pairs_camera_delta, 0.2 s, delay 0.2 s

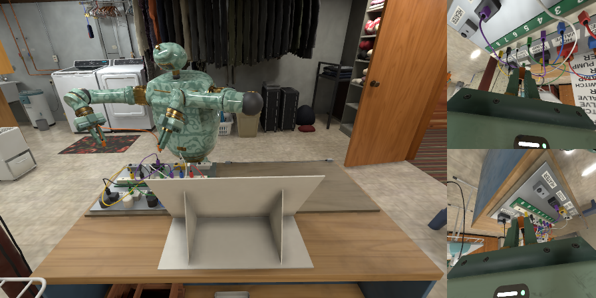R -534 -34 923, 49 87 5, 58 -37 73, 12. L -255 -15 859, -38 92 -1, 70 29 -65, 12. Base. Camera 537, -3 -90 -43

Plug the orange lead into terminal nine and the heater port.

R: position x=+60 y=+34 z=-43 rotation rx=-0.4 ry=+0.4 rz=-0.1 grip=-12 | L: position x=-99 y=-8 z=+59 rotation rx=+0.0 ry=+0.1 rz=+0.1 grip=-12 | base forward=+0 left=+0 turn_left=+0.0
